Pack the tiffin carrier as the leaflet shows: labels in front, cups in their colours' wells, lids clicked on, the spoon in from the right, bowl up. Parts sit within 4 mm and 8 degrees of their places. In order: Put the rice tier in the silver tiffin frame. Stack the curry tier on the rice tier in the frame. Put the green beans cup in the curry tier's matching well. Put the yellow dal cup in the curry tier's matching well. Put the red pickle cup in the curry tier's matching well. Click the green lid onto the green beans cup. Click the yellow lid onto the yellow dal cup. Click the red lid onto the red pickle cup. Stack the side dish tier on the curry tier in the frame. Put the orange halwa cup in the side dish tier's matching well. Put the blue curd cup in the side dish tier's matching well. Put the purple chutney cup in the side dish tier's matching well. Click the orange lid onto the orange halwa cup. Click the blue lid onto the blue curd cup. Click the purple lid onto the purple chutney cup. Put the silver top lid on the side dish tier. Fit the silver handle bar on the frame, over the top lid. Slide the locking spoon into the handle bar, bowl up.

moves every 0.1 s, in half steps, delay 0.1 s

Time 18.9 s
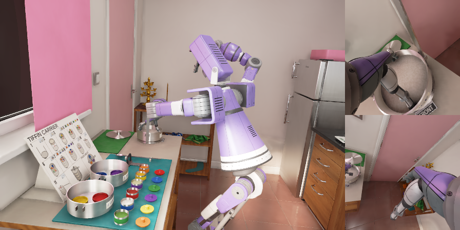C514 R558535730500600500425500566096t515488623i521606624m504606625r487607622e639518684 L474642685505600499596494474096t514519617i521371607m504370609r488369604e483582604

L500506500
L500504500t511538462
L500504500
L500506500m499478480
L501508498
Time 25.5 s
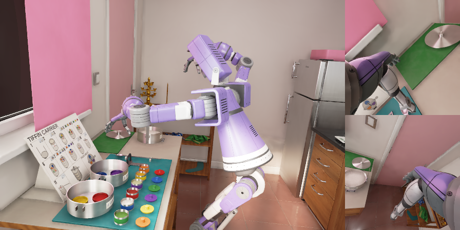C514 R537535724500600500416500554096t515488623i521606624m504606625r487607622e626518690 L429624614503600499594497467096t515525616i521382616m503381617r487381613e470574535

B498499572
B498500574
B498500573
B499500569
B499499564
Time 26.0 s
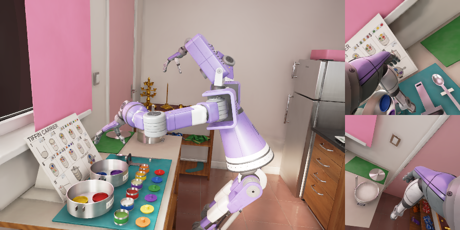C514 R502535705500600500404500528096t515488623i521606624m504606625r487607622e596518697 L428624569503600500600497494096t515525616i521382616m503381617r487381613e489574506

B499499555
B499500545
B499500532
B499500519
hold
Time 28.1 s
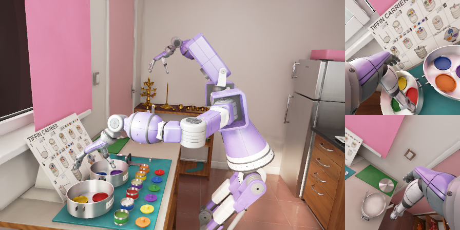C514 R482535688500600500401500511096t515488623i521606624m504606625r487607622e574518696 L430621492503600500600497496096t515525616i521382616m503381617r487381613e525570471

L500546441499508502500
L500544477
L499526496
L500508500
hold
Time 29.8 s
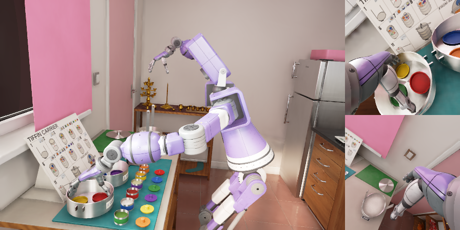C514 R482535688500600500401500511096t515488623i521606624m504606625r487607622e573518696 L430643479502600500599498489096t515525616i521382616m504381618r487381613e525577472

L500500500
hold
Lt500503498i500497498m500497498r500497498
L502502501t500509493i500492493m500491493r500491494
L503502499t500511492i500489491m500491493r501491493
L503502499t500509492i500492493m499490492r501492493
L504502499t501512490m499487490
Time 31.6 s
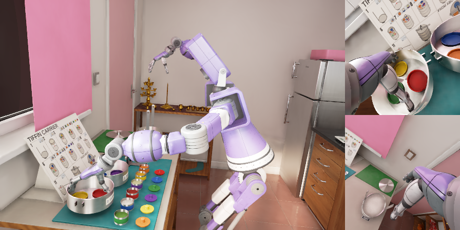C514 R482535687500600500401500511096t515488623i521606624m504606625r487607622e573518696 L432638479502600500599498489096t513522616i521371608m505375610r488372606e527575470

L510426561500494500500t508535465i501494496m496477484r499488491
L515440579500492500500t509535465
L517454591501490498500t510535465i501494496m496477483r499488491
L516466599501488498500t510535464m495476482r499487490e482490510
L517472601501486498500t511535464e473492516
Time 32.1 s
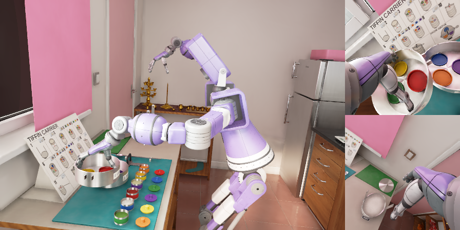C514 R482535688500600500401500511096t515488623i521606624m504606625r487607622e573518696 L435620497502600500600498496096t512521616i521371608m505374611r488371606e528570469

L521478598t512536464i502494495m495476481e473496516
L523482599501498498500t513536463m495476480r499486489e470498519
L526482602m495475479
L526482602501502498500
L523486597501504498500t511536463r498485488
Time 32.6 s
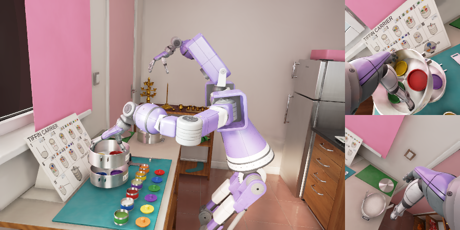C514 R482535688500600500401500511096t515488623i521606624m504606625r487607622e573518696 L441614525503600500600497503096t514521616i521370607m505373610r488371606e520569474

L522490595500506500500m494474478
L519500574
L513508549t511537463m494474478r498485488e478500522
L509508524r498485487
hold
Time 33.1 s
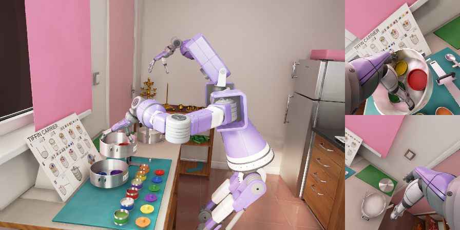C514 R482536688500600500401500511096t515488623i521606624m504606625r487607622e573518696 L446613546504600500600496500096t515520617i521369606m505371610r488370606e511570482

hold
Li502496498
Lr498485486
B500497498
Li503497498m493476478 B501492494
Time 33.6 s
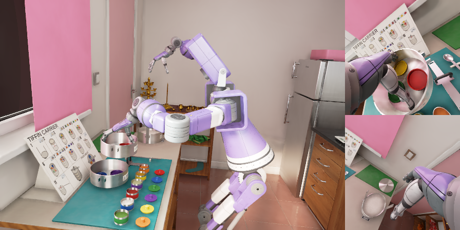C514 R482535688500600500401500511096t515488623i521606624m504606625r487607622e573518696 L446614547504600500600496500096t515520617i521369607m505371610r488370605e511570483

Lr498484486 B502485490
B502479486
B502475483
B503472481
Li501498498 B503468479
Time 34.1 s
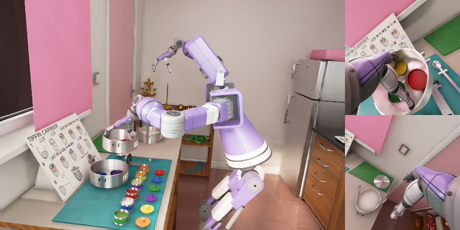C514 R487535703500600500401500516096t515488623i521606624m504606625r487607622e578518705 L445614564504600500600496495096t515519617i522369607m504371610r487370605e507570495

Lm494477479r499484485 B503465477
B503464476
L501498503r499483485 B504465476
B503466477
Lr500483485 B503468478
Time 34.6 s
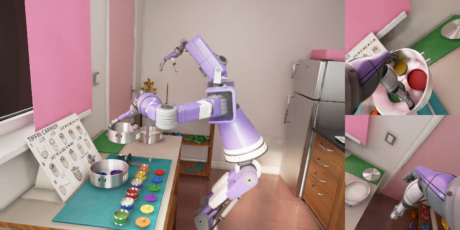C514 R499535731500600500403500524096t515488623i521606624m504606625r487607622e590518724 L445614596504600500599496486096t514519617i522369606m504371610r487370605e500570521

Lt511538463i500499499 B503472480
B503476483
B502480487
B501484490
Lr500483484 B501490493
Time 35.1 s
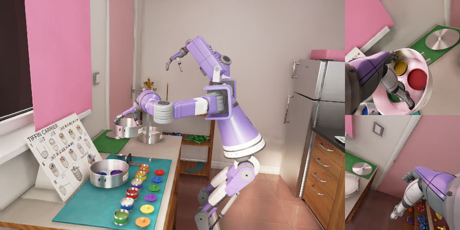C514 R509535750500600500405500531096t515488623i521606624m504606625r487607622e600518739 L446614619504600500598496480096t515519617i522369606m504371610r487370605e496570542

Li499500500
hold
Lr501482484
Li500501501
Lm495476479
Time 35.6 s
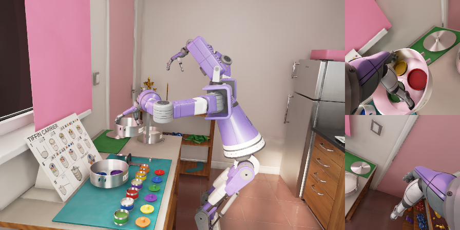C514 R510535751500600500405500531096t515488623i521606624m504606625r487607622e602518741 L446614621504600500598496479096t515519617i521369606m504371609r487370605e496570545

hold
hold
hold
L502480507500498500500r500482483
L505460517500496500500
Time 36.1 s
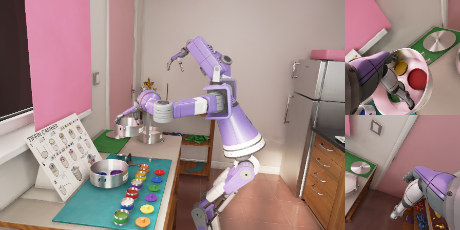C514 R511535752500600500405500531096t515488623i521606624m504606625r487607622e602518741 L446613622504600500598496479096t515519617i521370607m504371609r488370605e496570546

L510440533500494500500m494477479
L514430550500492500500
L516422557498492499500
L519422562498490499500e472454569
L524424565501490498500
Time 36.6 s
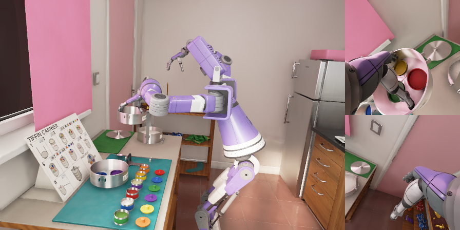C514 R511535752500600500405500531096t515488623i521606624m504606625r487607622e602518741 L450596633504600500599496486096t515519617i521370607m504371609r488370605e490564556

L527434567501492498500
L533448575498494499500m493476479
L537466581r500482482
L542482587e495464581
L545492590e501462577
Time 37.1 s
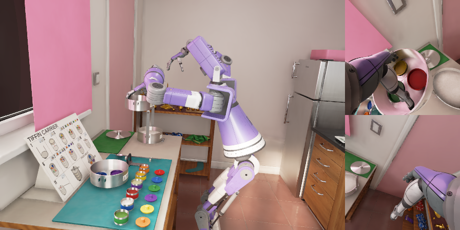C514 R511535752500600500405500531096t515488623i521606624m504606625r487607622e602518741 L459582654505600499600495492096t514519617i521370607m504371609r487370605e485555577

L544500587e504476580
L545504590501502498500r500481483e510474582
L542510585e514474575
L540512580e515486571
L532520560500502500500e512500557
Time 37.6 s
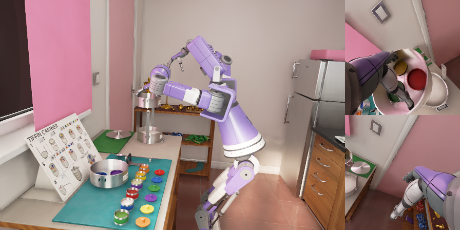C514 R511536752500600500405500531096t515488623i521606624m504606625r487607622e602518741 L470583678506600499599494491096t513519617i521370607m504370609r487369605e487546599

L519518536t511538463
L509514516
hold
L500498500
L500498500
Lr501482482
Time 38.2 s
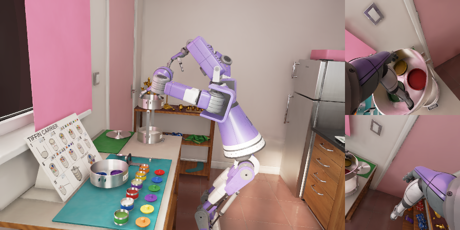C514 R511535752500600500405500531096t515488623i521606624m504606625r487607622e602518741 L474586685506600499599494490096t513519617i521370607m504370609r487369605e489547608

Lm493476479
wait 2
L499502502498498499500r501483482
L499508502496496499500t511539462m493477479
L499520502
L499532502498498499500
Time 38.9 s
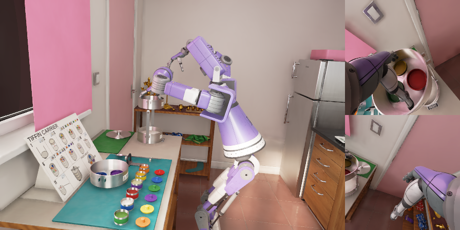C514 R511535752500600500405500531096t515488623i521606624m504606625r487607622e602518741 L474588685507600498599493492096t513519617i521370607m504370609r487369604e489547609

L500538500
L500540500
L498542499
L498542499r501482484
L501552498
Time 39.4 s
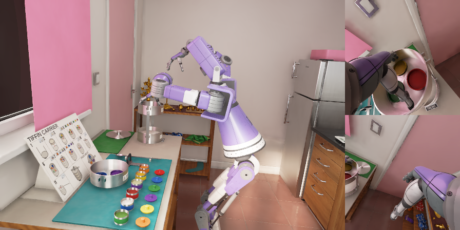C514 R511535752500600500405500531096t515488623i521606624m504606625r487607622e602518741 L474599685507600497599493493096t513519617i521370607m504370609r488369604e488553609

L500560500e497526497
L500564500t511539462r500483484
L500564500m493478479
L500566500
L500566500
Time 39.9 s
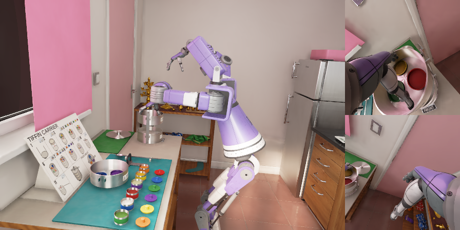C514 R511535752500600500405500531096t515488623i521606624m504606625r487607622e602518741 L474616685507600497599493493096t513519617i521370607m504370609r488369604e487561609

L500558500
L500544500e501518503
L500524500r499483484
L501508498
Lm494477480
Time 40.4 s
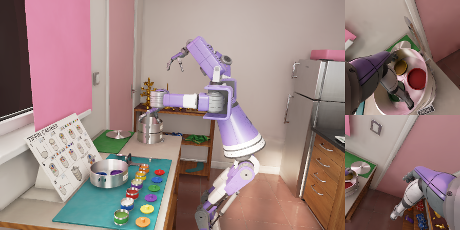C514 R511535752500600500405500531096t515488623i521606624m504606625r487607622e602518741 L474628685507600497599493493096t513519617i521370607m504370609r488369604e487568610

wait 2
L500502500r499483485
L500506500t510539463m494476480
L500508500
L501508498
L501508498t510539462r499484485
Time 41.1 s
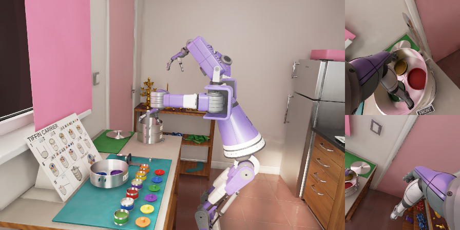C514 R511535752500600500405500531096t515488623i521606624m504606625r487607622e602518741 L474629685507600497599493493096t513518618i521370607m504370609r488368604e487569610

L500508500
L500508500
L500500500r499484485
Lm495478479
hold
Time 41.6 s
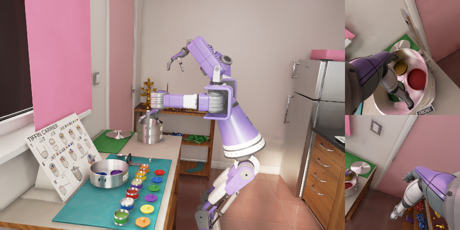C514 R511535752500600500405500531096t515488623i521606624m504606625r487607622e602518741 L474630685507600497599492493096t513518618i521370607m504369609r488369604e487570610

Lr499485485
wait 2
Lt502518489m501499499r500500501
Lt502516491i499503503m500503501r500501501
Lt502510496i497509509m500530507r499515506
Lt498500502i495518514m500566492r500561504
Lt501492506i495519513m502574470r501584476
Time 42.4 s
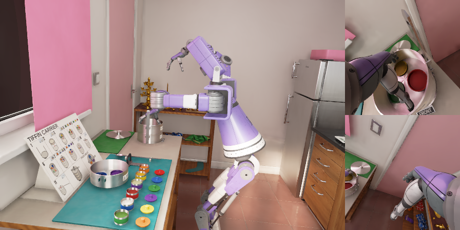C514 R511535752500600500405500531096t515488623i521606624m504606625r487607622e602518741 L473630685506600497600493493096t513522616i520373611m504381612r488374607e487570610

Lt497489505i497516508m503549462r502566457
Lt504493504r502528462
Lt503497501
Lm500502495r501501494
Lr500500495
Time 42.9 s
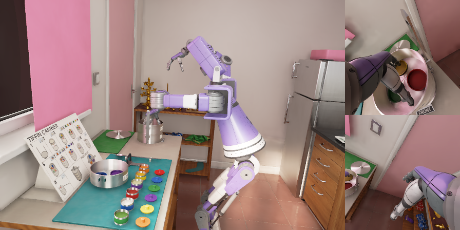C514 R511535752500600500405500531096t515488623i521606624m504606625r487607622e602518741 L474630685507600497599493493073t515513623i515394623m506455577r490459571e487570610

L501490498t500493502i500511502
L499468497499500502500t500487502i500516502
L498440499t500485501i500516501
L500416500i500510500
L498402493498498499500i500504500e499444496
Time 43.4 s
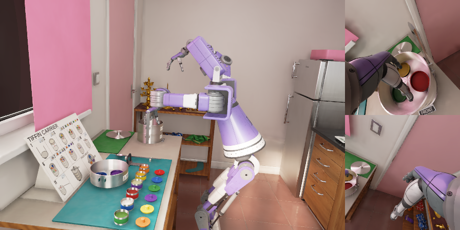C514 R511535752500600500405500531096t515488623i521606624m504606625r487607622e602518741 L474623685506600497600494493053t515501626i515410626m506457574r490459566e487567609

L495400483498494499500t500497499i500502500e500440489
L490400467498492499500e498444476
L485416446498490499500t500495500i500505500e495458460
L478432429497486501500t499500500i499500500e496450444
L473452412497484501500t500497500i500504500e497452429
